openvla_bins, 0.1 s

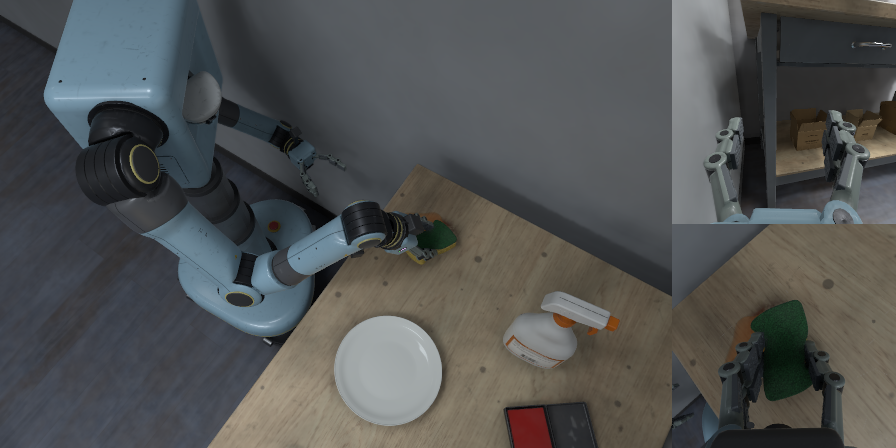R 188 35 1066, 61 15 78, 26 89 -38, 43. L -16 -123 1435, 65 62 -44, -75 63 -22, 86. Camera 1903, -9 -44 -89

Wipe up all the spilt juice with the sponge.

124 124 130 128 128 128 100 128 128 128 128 128 128 212
